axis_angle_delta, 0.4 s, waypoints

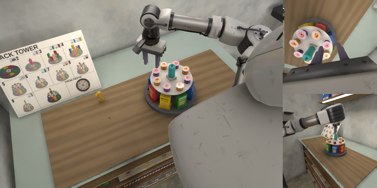R 703 2 204, 1 0 -100, 78 62 0, 43. Base. Camera 82 297 862, 58 -22 -78, -42 -91 -6

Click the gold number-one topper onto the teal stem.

position: 3.6 15.2 -5.7; rotation: 0.02 0.01 -1.00 24.6; gripper: 3.4
base: 0.0 0.0 0.0
